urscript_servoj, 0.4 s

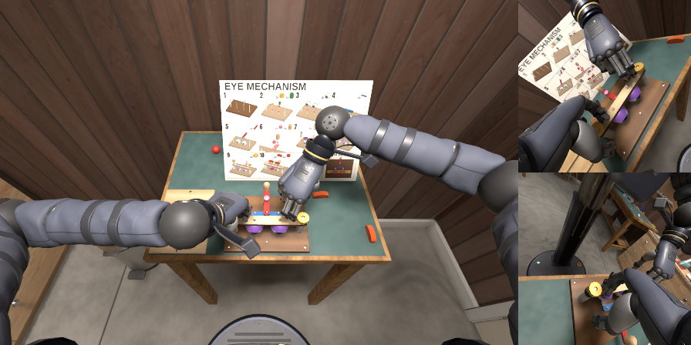R joints 68 37 -81 96 109 -83 -85, 419 -99 954, -1 0 -100, -76 65 1, 42, tips 15 19 124, 24 78 126, 6 74 125, -10 40 66, -22 39 59. L joints 54 40 -84 138 25 -85 69, 367 54 953, -1 0 -100, -90 43 1, 42, tips 14 -20 124, 24 -74 125, 6 -79 126, -10 -40 66, -22 -39 59. Torso joints 768. Base. Head 0 52. Camera 128 0 1472, 61 0 -79, 0 -100 0
servoj([1.1886, 0.6421, -1.4098, 1.6688, 1.9105, -1.4561, -1.4818]) # right
rq_move(144) # right
set_thumb([0.015, 0.019, 0.124]) # right
set_index([0.024, 0.078, 0.126]) # right
set_middle([0.006, 0.074, 0.125]) # right
set_ring([-0.010, 0.040, 0.066]) # right
set_little([-0.022, 0.039, 0.059]) # right
servoj([0.9510, 0.6900, -1.4681, 2.4158, 0.4299, -1.4849, 1.2003]) # left
rq_move(143) # left
set_thumb([0.014, -0.020, 0.124]) # left
set_index([0.024, -0.074, 0.125]) # left
set_middle([0.006, -0.079, 0.126]) # left
set_ring([-0.010, -0.040, 0.066]) # left
set_little([-0.022, -0.039, 0.059]) # left
set_torso([0.768])
set_base([0.000, 0.000, 0.0000])
set_head([0.0013, 0.9089])

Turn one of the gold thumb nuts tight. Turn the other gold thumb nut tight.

servoj([1.1702, 0.7185, -1.4371, 1.8530, 1.8823, -1.3841, -1.3925]) # right
rq_move(149) # right
set_index([0.024, 0.074, 0.125]) # right
set_ring([-0.010, 0.040, 0.065]) # right
set_little([-0.021, 0.039, 0.059]) # right
servoj([0.9864, 0.7351, -1.4214, 2.3127, 0.5177, -1.3669, 1.1081]) # left
rq_move(151) # left
set_thumb([0.015, -0.019, 0.124]) # left
set_index([0.024, -0.073, 0.125]) # left
set_middle([0.007, -0.074, 0.125]) # left
set_ring([-0.010, -0.040, 0.065]) # left
set_head([0.0000, 0.9073])
